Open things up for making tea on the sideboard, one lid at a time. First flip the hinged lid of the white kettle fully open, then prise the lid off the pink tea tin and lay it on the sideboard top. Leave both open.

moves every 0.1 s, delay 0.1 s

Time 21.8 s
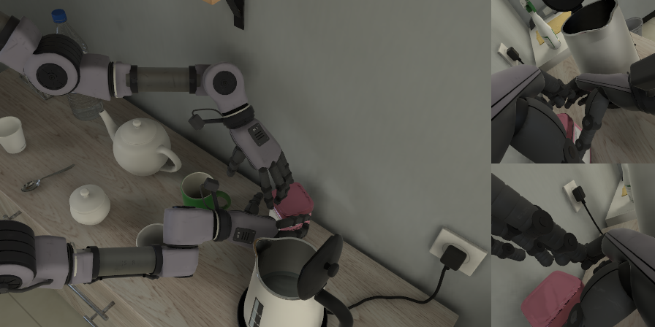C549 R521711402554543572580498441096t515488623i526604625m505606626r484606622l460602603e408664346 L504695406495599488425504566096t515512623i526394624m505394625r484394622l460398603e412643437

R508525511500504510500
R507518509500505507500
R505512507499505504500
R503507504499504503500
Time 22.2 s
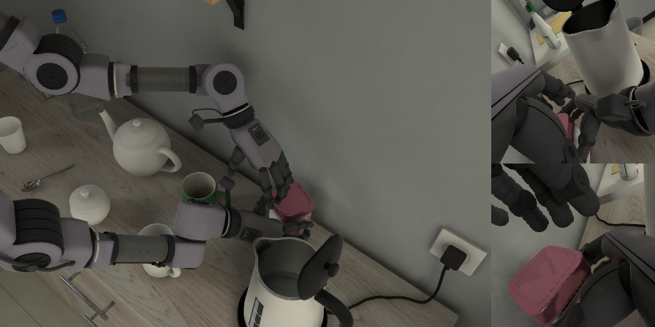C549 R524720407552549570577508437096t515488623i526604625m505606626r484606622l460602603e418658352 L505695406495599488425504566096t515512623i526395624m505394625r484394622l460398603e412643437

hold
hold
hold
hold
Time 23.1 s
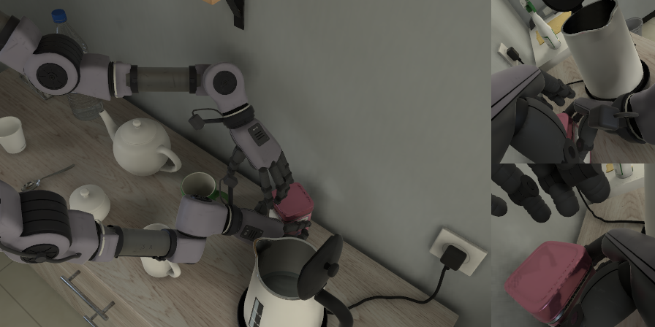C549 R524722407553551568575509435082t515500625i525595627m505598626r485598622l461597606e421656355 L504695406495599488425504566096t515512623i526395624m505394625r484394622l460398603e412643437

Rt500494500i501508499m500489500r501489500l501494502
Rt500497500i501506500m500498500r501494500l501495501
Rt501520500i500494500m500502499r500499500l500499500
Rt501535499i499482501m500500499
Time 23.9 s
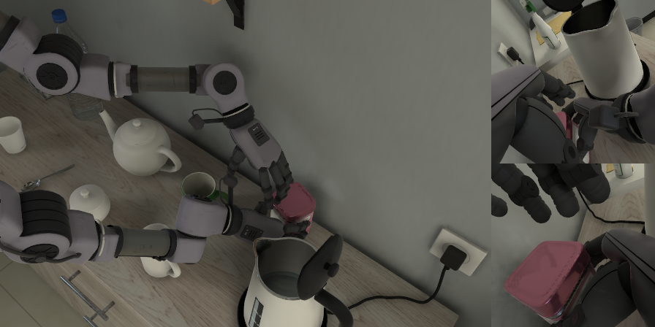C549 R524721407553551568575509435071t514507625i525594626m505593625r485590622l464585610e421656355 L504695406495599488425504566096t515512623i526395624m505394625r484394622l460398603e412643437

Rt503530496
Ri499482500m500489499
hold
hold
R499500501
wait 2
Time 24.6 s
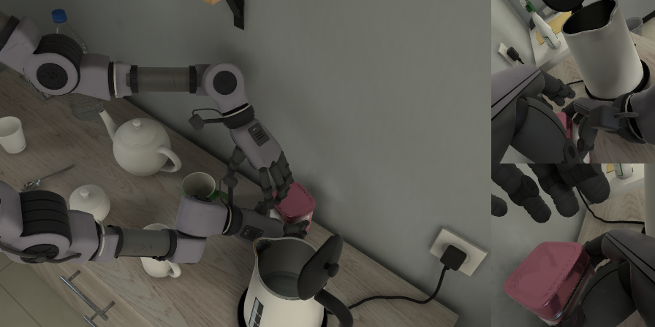C549 R524721407553551568575509435071t514506625i525593626m505591625r485589622l464585610e421656355 L504695406495599488425504566096t515512623i526395624m505394625r484394622l460398603e412643437

hold
R499496499501497500500 L501498500500499500500
R497492497501494500500 L503496501
R493490494501490501500 L504494501499498500500
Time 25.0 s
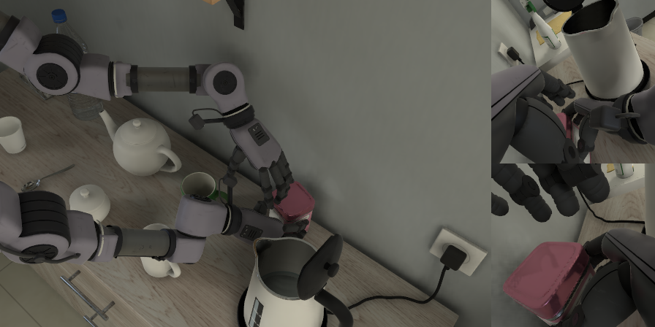C549 R524721407552551569576509436071t515506625i525592626m505591625r485589622l464585610e420657354 L505695406495599488425504566096t515512623i526395624m505394625r484394622l460398603e412643437

R488488493502487501500 L505492501499498500500
R478487493502485500500 L505492501499498500500
R470487492501485500500 L505492501500497500500
R469489493499488499500 L504494502
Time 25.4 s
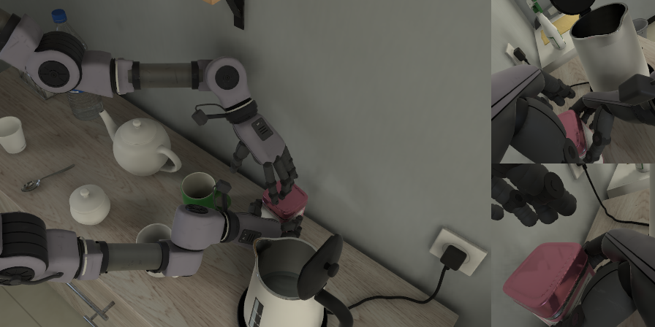C549 R520717405541550576584511448071t515506625i525592626m505591625r485589622l464586610e411663347 L506692406495599487424505564096t515512623i526395624m505394625r484394622l460398603e413642437

R473490494499491499500 L503495501500498500500
R480492496499494499500 L503496501
R487495498500497499500 L502497501
R494497499500499499500
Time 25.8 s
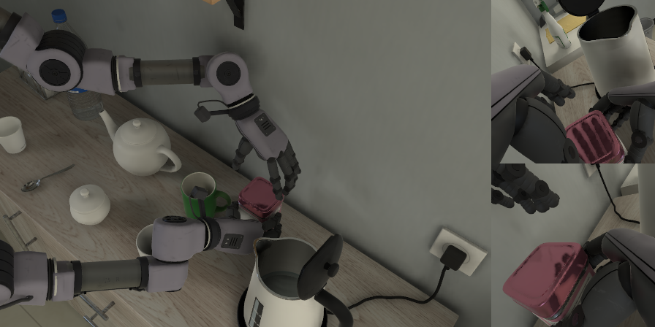C549 R506713403528551581592510462071t515506625i525592626m505591625r485589622l464586610e400667340 L508689407496599487421505562096t515512623i526395624m505394625r484394622l460398603e414641437

hold
hold
hold
L501506501
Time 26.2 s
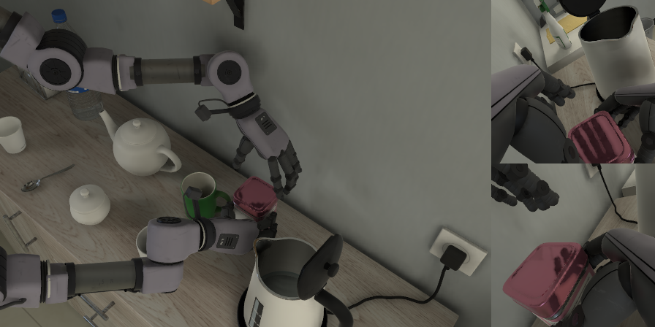C549 R505713402527551582593509463071t515506625i525592626m505591625r485589622l464586610e398667339 L508689407496599487421505562096t515512623i526395624m505394625r484394622l460398603e414641437

L501513502
L501520502499501500500
L500524501
L500521501500500500500
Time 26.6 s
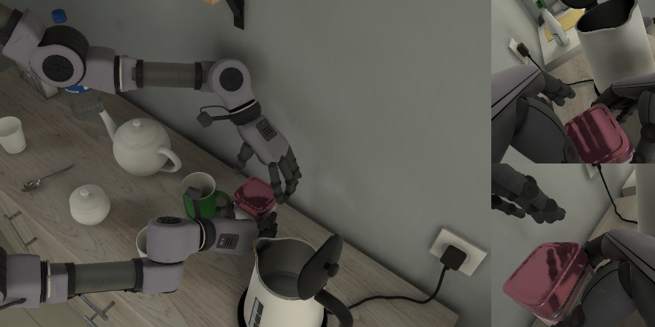C549 R505713402528551582592509463071t515506625i525592626m505591625r485589622l464586610e398667339 L509695408495599486422505562096t515512623i526395624m505394625r484394622l460398603e415640438

L500514500
L501507500
L500503500
hold
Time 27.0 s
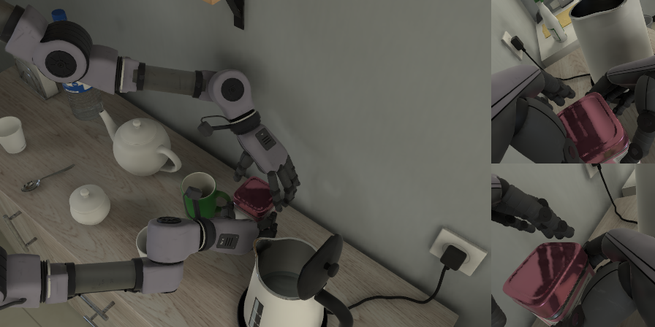C549 R505713402528551582592509463071t515506625i525592626m505591625r485589622l464586610e398667339 L509701408495599486422505562096t515512623i526395624m505394625r484394622l460398603e416638440

hold
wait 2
L501500499
hold
hold
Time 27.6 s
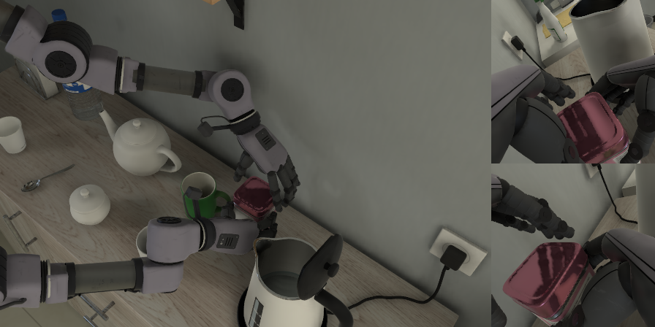C549 R505713402527551582592509463071t515506625i525592626m505591625r485589622l464586610e398667339 L509701408495599486422505562096t515512623i526395624m505394625r484394622l460398603e416638440

hold
Lt500499501i500501501m500502500r500502500l500501501
Lt500495501i500505501m500505500r500505500l501504502
Lt500492501i499508501m500509500r501508500l501506503
Lt500490501i499509500m500510500r501510500l502507503
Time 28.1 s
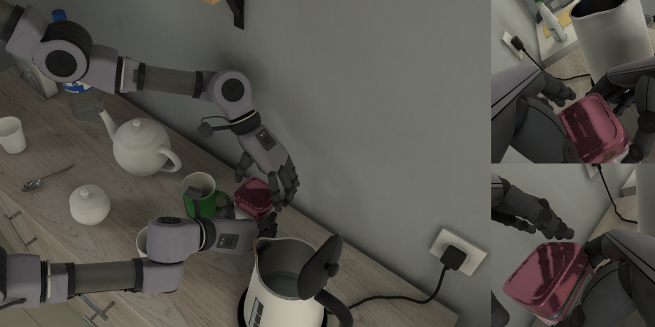C549 R505713402528551582592509463071t515506625i525592626m505591625r485589622l464587610e398667339 L509701408496599486422505562096t515510624i526397625m505396625r484396622l461399604e416638440

Lt500489500i499506499m500511500r501511500l501506503
Lt500490500m500511500r501511500l501506502
Lt499500500i501493499m500505500r500505500l501506502
Lt500493501i500501500m500501500r500502500
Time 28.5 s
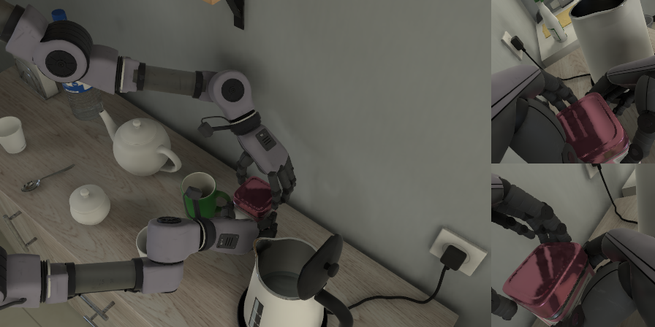C549 R505713402528551582592509463071t515506625i525592626m505591625r485589622l464587610e398667339 L509701408495599486422505562078t515500624i525406626m505408625r485410622l463409608e416638440

Lt501479501i499509501m500504500
Lt502465498i499518501m500508500
Lt502464496i499517500m500511499
Lr500501500
Lr500505500
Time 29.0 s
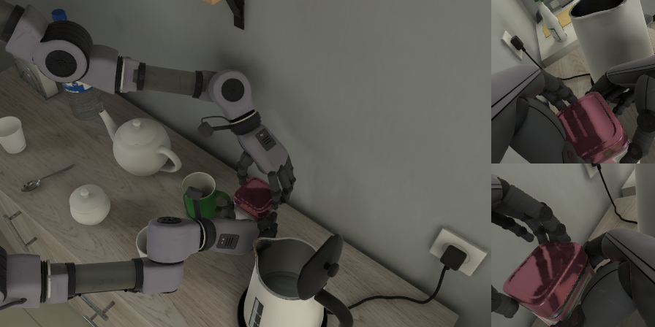C549 R505713402528551582592509463071t515506625i525592626m505591625r485589622l464587610e398667339 L509701408495599486422505562076t515497625i525406626m505407625r485410622l463412609e416638440

R500500500500499500500 Lm500512499
hold
hold
L501497500
L501495500
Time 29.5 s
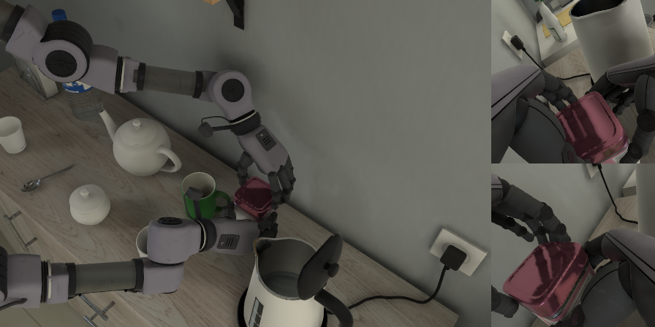C549 R505713402527551582593509463071t515506625i525592626m505591625r485588622l464587610e398667339 L509701408495599487422505562076t515497625i525406626m505407625r485411622l463412609e416638440

Ri499483500m499491500r500492500 L501494500
R499501500 L500493500
Rt502534494i499482499m500490499r500496500l500500499 L500491500
L500491500
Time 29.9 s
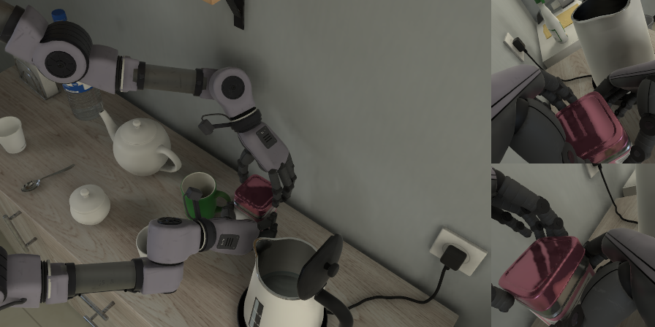C549 R505713402527551582593509464071t516506625i525592626m505591625r486588622l464587610e398667339 L509699408496599486422505562075t515497625i525406626m505407625r485411622l463412609e416639439

L500488500
L500487500
L500487500
L500488500
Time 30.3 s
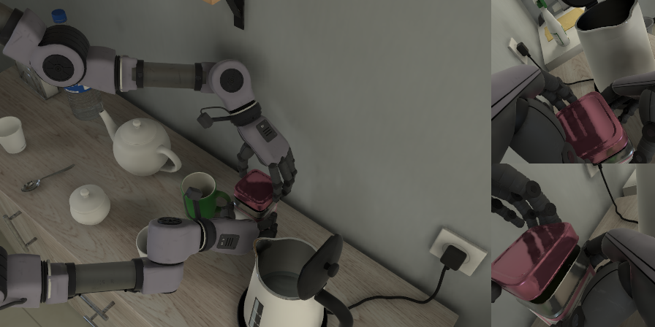C549 R505713402527551582593509464070t515507624i525593625m505591625r485589622l464583611e398667339 L509694408496599486422505562076t515497625i525406625m505407625r485411622l463412609e415640439

L500493500
hold
hold
hold
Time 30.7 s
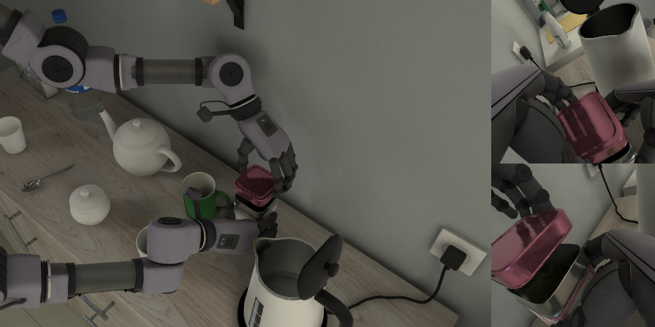C549 R505713402527551582593509464070t515507624i525593625m505591625r485589622l464583611e398667339 L509691408496599486422505562076t515497625i525406625m505407625r485411622l463412609e415640438

R504500501500501500500 L490503506498499499500
R508502502501502500500 L479507513497497499500
R512503503501503501500 L465512521495496498500
R514504503501504501500 L459511524494495498500
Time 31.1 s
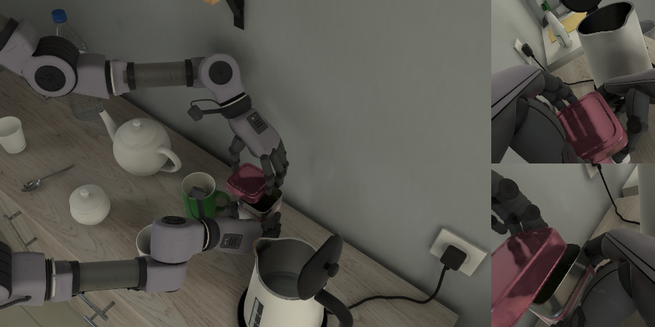C549 R507713403528550582592509463070t515507624i525593625m505591625r485589622l464583611e400667340 L505692410497599484421507560076t515497625i525406625m505407625r485411622l463412609e409646438

R517503503501505501500 L454512526494495498500
R516505504501506501500 L453511524495494498500
R516505504500506501500 L451512521496494498500
R515506503500506500500 L450511516497494499500
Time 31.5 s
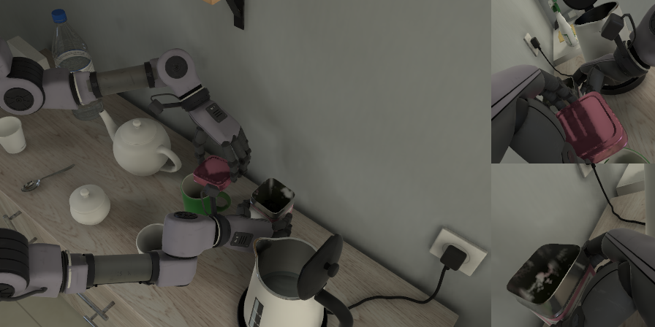C549 R514715404533550580589512456070t515507624i525593625m505591625r485589622l464583611e406665343 L484697421503597476416516552076t515497625i525406625m505407625r485411622l463412609e388660441

R514505502500506499500 L450512511498494499500
R512505502500506500500 L448513506498493499500
R510506502499506500500 L448514501499493500500
R509506502499507500500 L450517496501493500500t503467497i499518501r500504500
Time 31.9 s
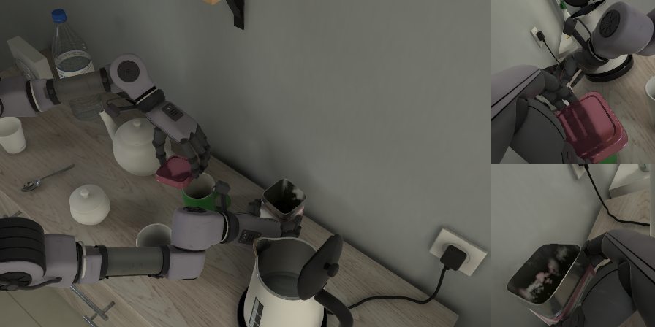C549 R520717405540549577585512449070t515507624i525593625m505591625r485589622l464583611e412662347 L463702425508596474412519543076t515497625i525406625m505407625r485411622l463412609e364668442

R508505503499507500500 L455523492502493501500
R506504503499506499500 L462530489503494502500
R506504502498506499500 L474538486505497504500
R505504503498506499500 L485544485506500506500
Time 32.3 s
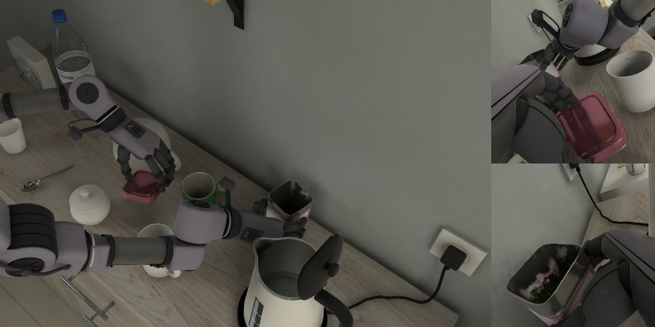C549 R522718406546550573580511442070t515507624i525593625m505591625r485589622l464584611e416660351 L446711422509597477408517535075t515497625i525406626m505407625r485411622l463412609e342669435

R503503504499505500500 L494540488506503506500
R502502503500504500500 L498532492505504505500
R501503501 L499524496
R501503500500501500500 L500517498
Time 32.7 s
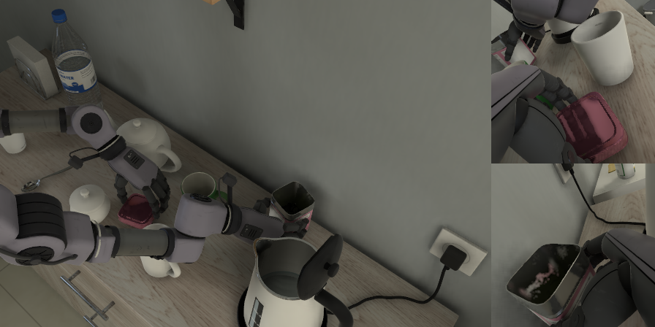C549 R524720407552551569576509435070t515507624i525593625m505591625r485589622l464584611e419657355 L441729416500599485408506539076t515497625i525406626m505407625r485411622l463412609e342668429

R500503500 L500512500500500501500
R500503500 L500508500
hold
hold
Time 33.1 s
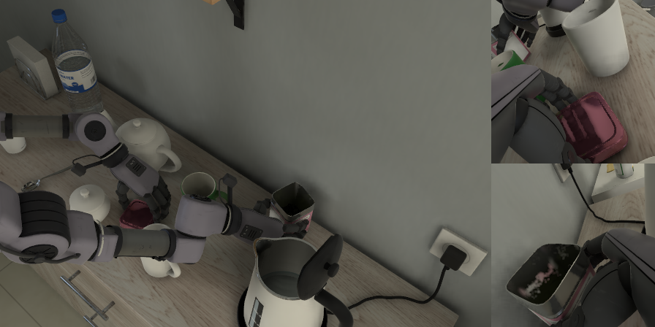C549 R524721407553551568575509435070t515507624i525592625m505591625r485589622l464584611e421656355 L441734416499599485408505539076t515497625i525406626m505407625r485411622l463412609e344669429

hold
L500500500
R500501500t503525498i499486501m500492500r500497500 Lt502474499i499513501m500509500r500502500
Rt501509500i500495500m500497500r500499500l500501500 Lt501491500i500504500m500503500r500501500
Rt500499500i500501500m500501500r500501500 Lt500501500i500499500m500499500r500499500
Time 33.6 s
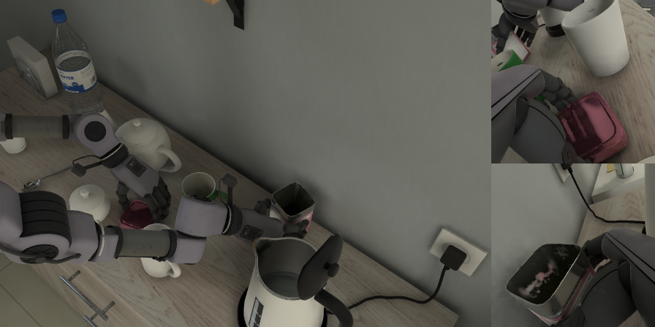C549 R524721407553551568575509435071t515506624i525593625m505592625r485589622l464584610e421656355 L441734416499599485408505539076t515497625i525406626m505407625r485411622l463412609e344669429

Ll500499500
Ri500501500m500501500r500501500l500501500 Li500499500m500499500r500499500l500500501
Rt500501500i500501500m500501500r500501500l500501500 Lt500500501i500499500m500499500r500498500
Rt500498500i500503500m500503500r500503500l499503499 Lt500502500i500497500m500497500r500497500l499497499
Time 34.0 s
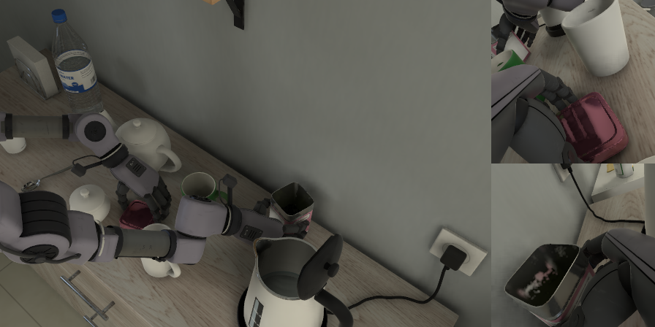C549 R524722407553551568575509435075t515504624i525594625m505593625r485591622l464585610e421656355 L441734416499599485408505539080t515500624i525404626m505405625r485410622l463411609e344669429

Rt500493500i501506500m500506500r499506500l498507498 Lt500508500i501493500m500494500r499491500l498493497
Rt500487499i501508500m500509500r499509500l498509497 Lt500510499m500492500r499490500l497488495
Rm500511500r499511500l498510496 Li500496500r499491500l498490496
Rt500490499i500503500r499510500l498509496 Lt500503499m500497500r499494500l499493497
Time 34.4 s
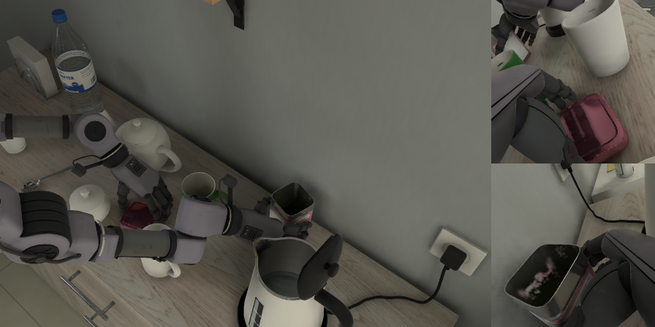C549 R524722407553551568575509435091t515495624i526602625m505600625r485598622l462593608e421656355 L441734416499599485408505539096t515508624i526397625m505398625r485401622l462405607e344669429

Ri500503499l498508496
hold
hold
Ri500501500
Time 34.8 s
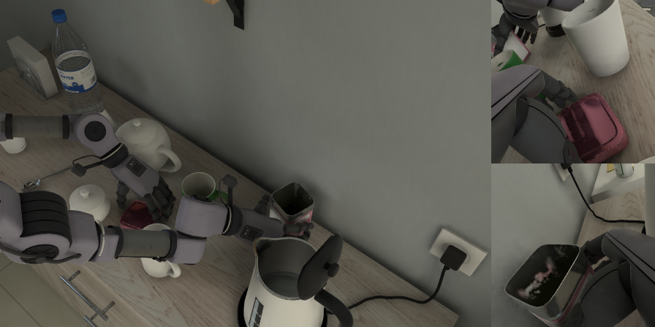C549 R524722407553551568575509435096t515488623i526605624m505606625r484606622l460602603e421656355 L441734416499599485408505539096t515510624i525399626m505397625r484397622l461400604e344669429

hold
hold
hold
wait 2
R499499500 L500499500
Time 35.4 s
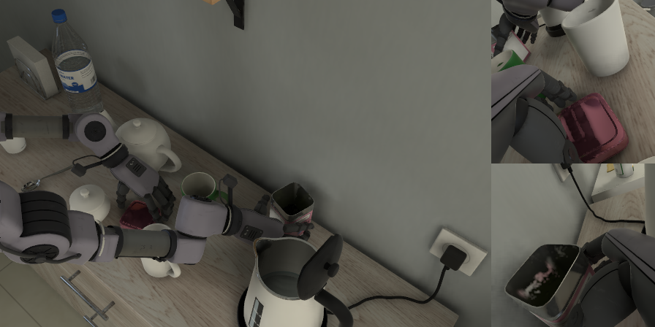C549 R524722407553551568575509435096t515488623i526606624m505606625r484606622l460602603e421656355 L441734416499599485408505539096t515510624i525399626m505397625r484397622l461400604e344669429

R498494500500498498500 L500493500
R497488500501496496500 L500486500
R498477496502494493500 L500479500
R500465492502493490500 L500474500
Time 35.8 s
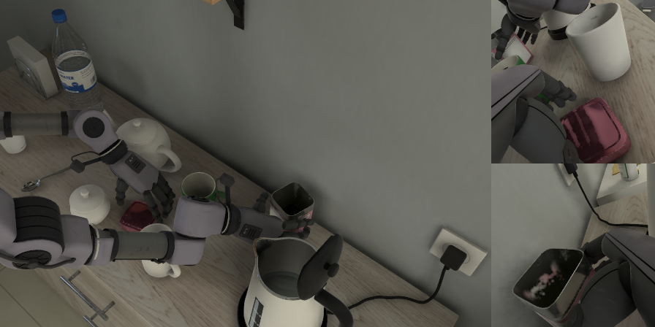C549 R523718407552548571578507438096t515488623i526606624m505606625r484606622l460602603e418658353 L441730416499599485408505539096t515510624i525399626m505397625r484397622l461400604e343668429

R502459491501495489500 L500471500
R504457492501497489500 L500470500
R505458498501500488500 L500471500
R505459502501503488500 L501472500
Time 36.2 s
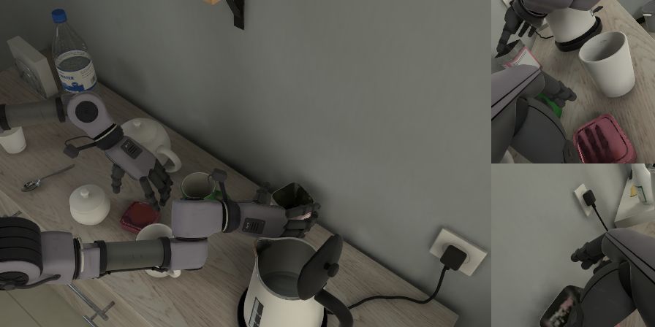C549 R525701404554539574582495443096t515488623i526606624m505606625r484606622l460602603e411663347 L441717416499599485408505539096t515510624i525399626m505397625r484397622l461400604e341668427

R502465508502504490500 L501476500500500500500
R499474512502504492500 L500481501
R498483511501504495500 L500487500
R498490508500503497500 L500491500
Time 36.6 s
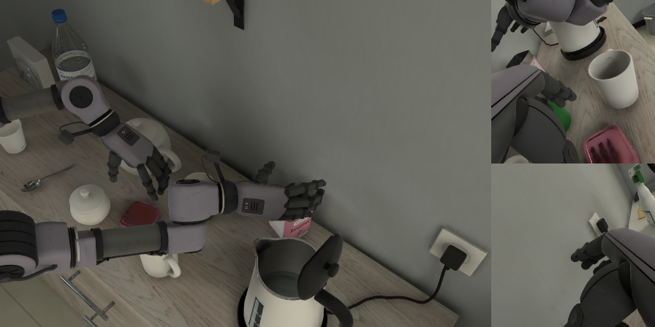C549 R526687408563530572577485438096t515488623i526606624m505606625r484606622l460602603e408663350 L441708416499599486408505539096t515510624i525399626m505397625r484397622l461400604e342668426

R499495504
hold
R500500500
L500500500
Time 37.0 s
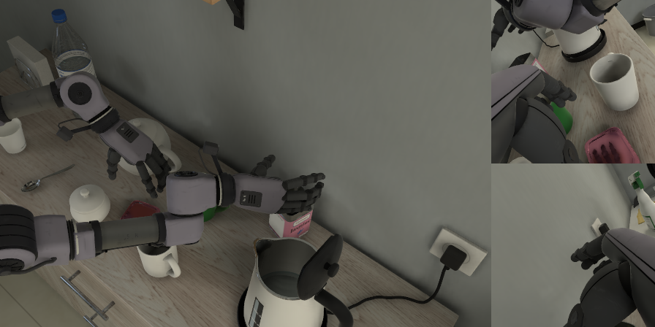C549 R525685409565529571576484437096t515488623i526606624m505606625r484606622l460602603e407663353 L441706416499599485408505539096t515510624i525399626m505397625r484397622l461400604e342668426

hold
hold
hold
hold
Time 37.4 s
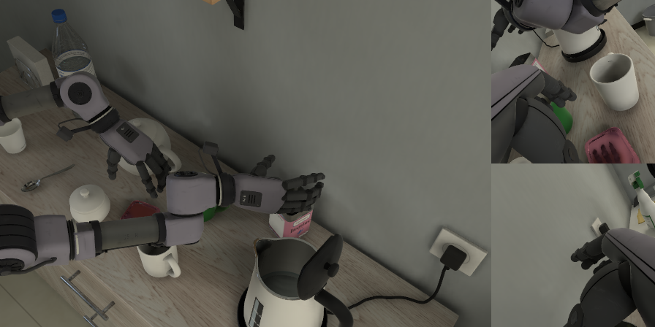C549 R525685409565529571576484437096t515488623i526606624m505606625r484606622l460602603e407663353 L441706416499599485408505539096t515510624i525399626m505397625r484396622l461400604e342668426

hold
hold
hold
hold
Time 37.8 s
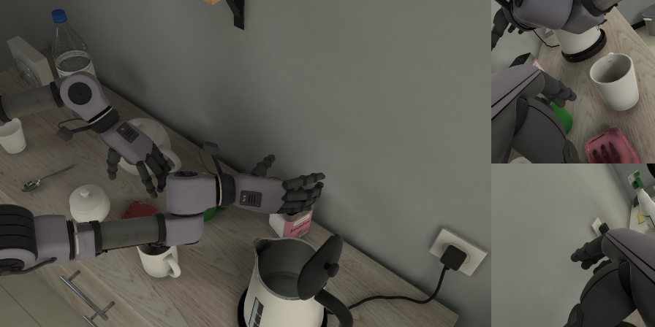C549 R525685409565529571576484437096t515488623i526606624m505606625r484606622l460602603e407663353 L441706416499599485408505539096t515510624i525399626m505397625r484397622l461400604e342668426

done
